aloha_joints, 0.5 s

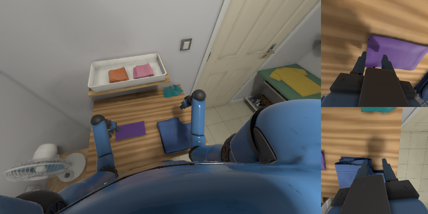R joints 18 4 117 10 -103 -25, 491 -313 944, 34 6 -94, 17 -98 0, 45. L joints 9 7 92 8 -97 -7, 485 246 817, 5 -14 -99, 0 -99 14, 46. Torso joints 717. Base. Camera 98 -18 1629, 53 -14 -84, -26 -97 0
[0.154, 0.116, 1.614, 0.146, -1.699, -0.126, 0.49, 0.320, 0.072, 2.042, 0.170, -1.801, -0.429, 0.47, 0.717, 0.000, 0.000, 0.000]

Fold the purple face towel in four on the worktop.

[0.169, 0.140, 1.517, 0.159, -1.666, -0.145, 0.49, 0.319, 0.071, 2.042, 0.170, -1.800, -0.429, 0.47, 0.717, 0.000, 0.000, 0.000]
